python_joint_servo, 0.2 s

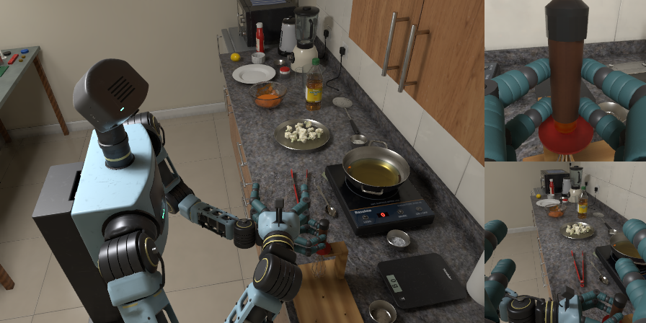R joints 13 41 14 129 116 -67 57, 403 -145 488, 26 97 -4, 97 -26 0, 90, tips 19 -53 131, 19 53 131, -19 53 131, -19 -53 131. L joints 8 1 -48 95 -69 -36 163, 544 -63 219, 97 -25 -1, -25 -97 0, 16, tips 19 17 130, 19 -16 130, -19 -16 130, -19 17 130. Torso joints 860. Base. Camera 256 -749 1082, 9 78 -62, 99 -16 -6
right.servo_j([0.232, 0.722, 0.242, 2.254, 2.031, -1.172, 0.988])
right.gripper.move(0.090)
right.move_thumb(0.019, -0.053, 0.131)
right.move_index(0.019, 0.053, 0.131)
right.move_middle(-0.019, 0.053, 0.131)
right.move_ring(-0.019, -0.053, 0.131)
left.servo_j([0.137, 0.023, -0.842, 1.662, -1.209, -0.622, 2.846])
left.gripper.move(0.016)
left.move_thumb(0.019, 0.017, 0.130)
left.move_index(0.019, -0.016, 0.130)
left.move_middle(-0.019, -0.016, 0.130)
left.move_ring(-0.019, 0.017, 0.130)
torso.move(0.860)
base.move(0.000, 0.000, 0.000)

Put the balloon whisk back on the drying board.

right.servo_j([0.229, 0.721, 0.244, 2.253, 2.032, -1.174, 0.984])
left.servo_j([0.129, 0.082, -0.791, 1.700, -1.082, -0.449, 2.766])
left.gripper.move(0.001)
left.move_thumb(0.019, -0.004, 0.121)
left.move_index(0.019, 0.016, 0.111)
left.move_middle(-0.019, 0.018, 0.109)
left.move_ring(-0.019, -0.018, 0.108)
